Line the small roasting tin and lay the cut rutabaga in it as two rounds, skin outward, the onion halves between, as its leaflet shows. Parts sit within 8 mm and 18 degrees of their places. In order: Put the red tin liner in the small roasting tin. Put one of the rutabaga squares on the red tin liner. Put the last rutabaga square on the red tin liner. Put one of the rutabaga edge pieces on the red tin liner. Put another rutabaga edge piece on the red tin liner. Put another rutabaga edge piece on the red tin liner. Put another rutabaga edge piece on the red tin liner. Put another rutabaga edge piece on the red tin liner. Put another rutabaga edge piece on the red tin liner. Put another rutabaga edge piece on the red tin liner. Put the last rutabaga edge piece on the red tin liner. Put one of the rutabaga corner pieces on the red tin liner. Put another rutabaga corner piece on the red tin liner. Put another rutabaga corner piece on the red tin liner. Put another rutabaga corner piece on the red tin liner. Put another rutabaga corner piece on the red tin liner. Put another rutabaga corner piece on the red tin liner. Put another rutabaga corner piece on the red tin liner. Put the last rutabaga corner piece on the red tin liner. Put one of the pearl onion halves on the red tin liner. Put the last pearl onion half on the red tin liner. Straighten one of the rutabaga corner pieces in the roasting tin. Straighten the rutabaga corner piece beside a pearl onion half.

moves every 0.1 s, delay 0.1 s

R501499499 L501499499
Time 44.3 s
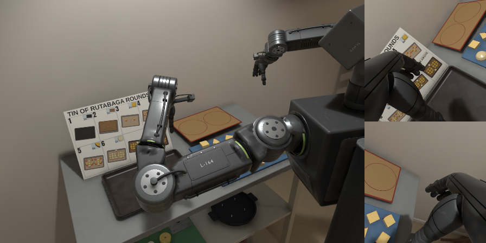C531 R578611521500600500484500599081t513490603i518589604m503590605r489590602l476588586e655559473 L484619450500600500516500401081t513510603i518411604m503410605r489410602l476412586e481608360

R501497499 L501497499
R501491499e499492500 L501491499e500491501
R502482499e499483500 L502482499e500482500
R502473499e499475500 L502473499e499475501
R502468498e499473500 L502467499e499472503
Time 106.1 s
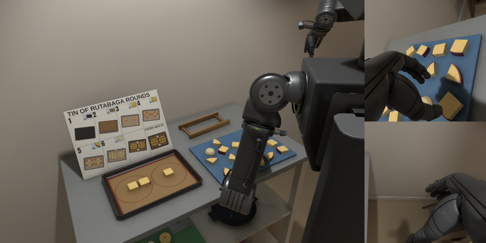C531 R625586518500600500521500598081t513490603i518589604m503590605r489590602l476588586e679534446 L576667475503600501474502404044t513489604i520432605m506432606r492466555l482467550e535646389

L499500499
hold
hold
hold
hold
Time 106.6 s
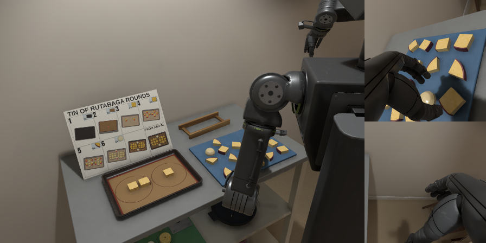C531 R625586518500600500521500598081t513490603i518589604m503590605r489590602l476588586e679534446 L574667475500600500479500402044t513489604i520432605m506432606r492466555l482467550e536646388

L500501499
L500509499t500502500i500498500m500498500e491498501
L500520499e484496501
L500529499e484495499
L499534499e490496496
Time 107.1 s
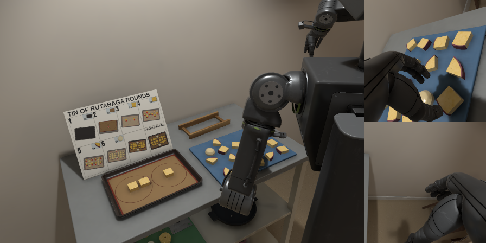C531 R625586518500600500521500598081t513490603i518589604m503590605r489590602l476588586e679534446 L574671475500600500479500402047t513490604i520431605m506431606r492466555l482467550e534645389

L499532499e497498495
L500528498
L500524498
L500521499
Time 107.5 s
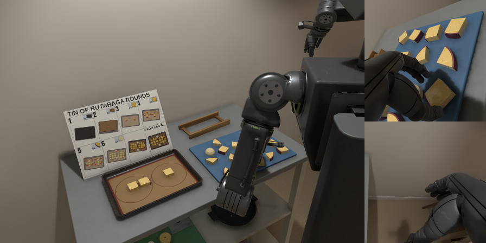C531 R625586518500600500521500598081t513490603i518589604m503590605r489590602l476588586e679534446 L573682475500600500479500402048t513491604i520430605m506430606r492466555l482467550e532644387

L500515499
hold
hold
hold
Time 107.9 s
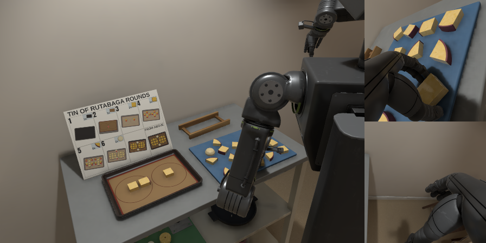C531 R625586518500600500521500598081t513490603i518589604m503590605r489590602l476588586e679534446 L573686475500600500479500402048t513491604i520430605m506430606r492466555l482467550e532644386

hold
hold
hold
L500499500
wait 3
Lt500497500i500503500m500503500
Lt500491500i500508500m500509500
Lt500488500i500512500m500512500
Lt500496500i500502500m500502499
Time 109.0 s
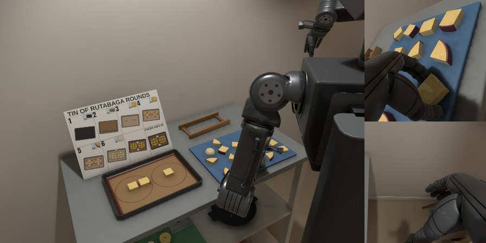C531 R625586518500600500521500598081t513490603i518589604m503590605r489590602l476588586e679534446 L573686475500600500479500402042t513488604i520433605m506433606r492466555l482467550e532644386

Lt501491498i499503499m500503498r500500498l500500498
Lt501485497i499506499m499504498
Li499508498m499506498r500500497
Lt501487497i499509498m500507498l501500498
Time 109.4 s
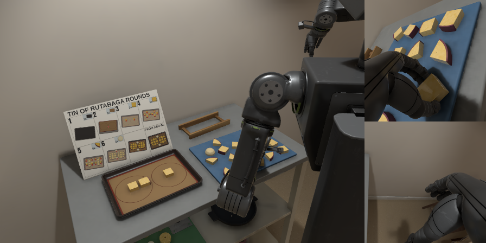C531 R625586518500600500521500598081t513490603i518589604m503590605r489590602l476588586e679534446 L573686475500600500479500402032t513482604i520436605m505438605r492466554l482467549e532644386

L500498499t501487497i499510498m500508498r500500498
L500493499t502486497r500500498l501500498
L500487499i499508499r500500498l500500498
L499482499
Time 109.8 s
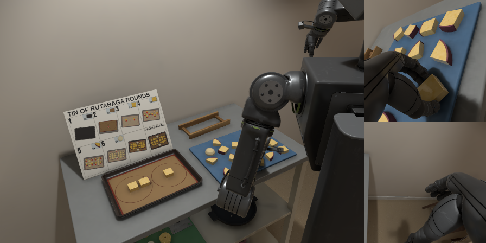C531 R625586518500600500521500598081t513490603i518589604m503590605r489590602l476588586e679534446 L573686475500600500479500402031t512482604i520438605m505439604r492466552l483467547e532644386

L497480499m500506499r500500498l500500498
L484479497500501500500
L469480495
L450483492500500501500r500499498l500499499
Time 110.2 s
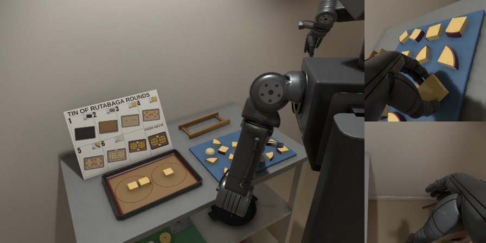C531 R625586518500600500521500598081t513490603i518589604m503590605r489590602l476588586e679534446 L572680475500600500479500402031t513482604i519438605m505439605r492466549l482467545e530644387

L438487490500498501500
L431490489500493501500
L430492489500488500500
L429494489500483500500t501485497r499499499l500499499
